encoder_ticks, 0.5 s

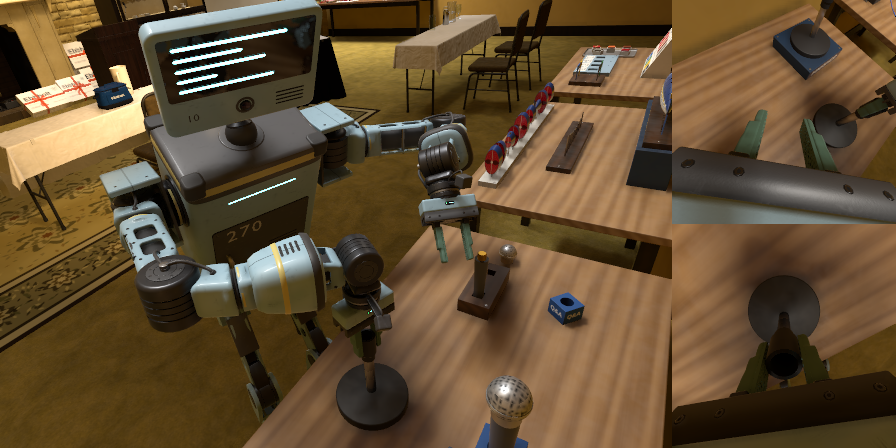R joints 116 9 -93 82 -88 87 73, 509 11 945, 0 0 -100, 1 -100 0, 34. L joints 104 70 -71 127 -109 59 31, 518 246 1049, 61 -36 -70, -50 -87 0, 41. Torso joints 427. Base. Camera 1002 -315 1600, -73 43 -53, 56 82 -11
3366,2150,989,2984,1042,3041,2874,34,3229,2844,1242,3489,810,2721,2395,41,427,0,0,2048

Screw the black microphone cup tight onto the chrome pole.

3364,2150,991,2984,1040,3039,3601,29,3229,2845,1242,3489,810,2721,2395,41,427,0,0,2048
